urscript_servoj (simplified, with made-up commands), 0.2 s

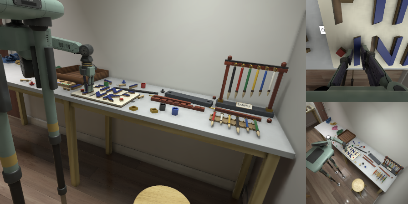R joints -49 105 85 138 76 82 -73, 524 -119 846, 0 0 -100, -26 -96 0, 23. Torso joints 617. Base. Camera -609 -654 1243, 93 8 -36, 12 -99 8
servoj([-0.8550, 1.8384, 1.4830, 2.4035, 1.3272, 1.4292, -1.2773])
rq_move(205)
set_torso([0.617])
set_base([0.000, 0.000, 0.0000])

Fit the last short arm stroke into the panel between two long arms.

servoj([-0.8741, 1.8604, 1.3960, 2.3582, 1.2453, 1.4832, -1.1939])
